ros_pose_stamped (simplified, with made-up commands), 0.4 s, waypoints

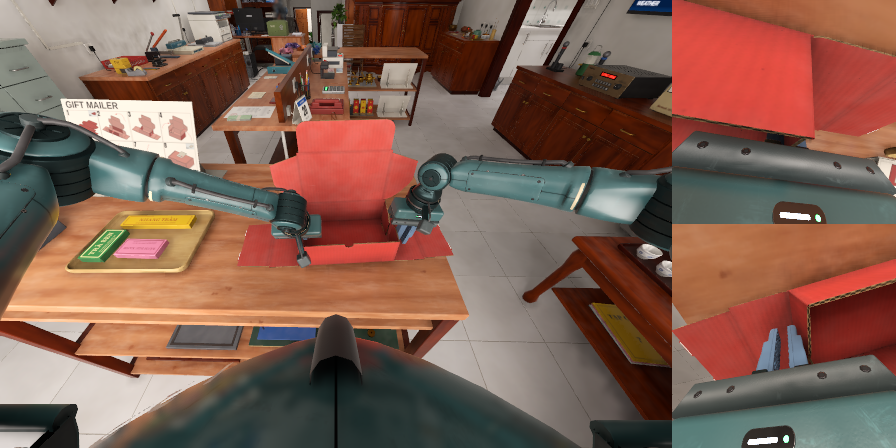R 500 -172 36, 2 15 -99, -5 99 15, 12. L 520 93 23, 49 2 -87, -4 100 0, 3. Base. Head 0 46. Camera 108 0 487, 70 0 -71, 0 -100 0
right_pose: {position: {x: 0.4997, y: -0.1715, z: 0.0357}, orientation: {x: -0.024, y: 0.997, z: 0.075, w: 0.014}}
right_gripper: {position: 0.0120}
left_pose: {position: {x: 0.5200, y: 0.0926, z: 0.0230}, orientation: {x: -0.021, y: 0.967, z: 0.007, w: 0.253}}
left_gripper: {position: 0.0026}
base: {forward: 0.0000, left: 0.0000, turn_left: 0.000}
head: {pan: 0.000, tilt: 0.795}

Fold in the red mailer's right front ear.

right_pose: {position: {x: 0.4869, y: -0.1056, z: 0.0275}, orientation: {x: -0.022, y: 0.994, z: 0.060, w: -0.086}}
right_gripper: {position: 0.0122}
left_pose: {position: {x: 0.5202, y: 0.0931, z: 0.0134}, orientation: {x: -0.016, y: 0.967, z: 0.005, w: 0.256}}
left_gripper: {position: 0.0021}
head: {pan: 0.000, tilt: 0.794}
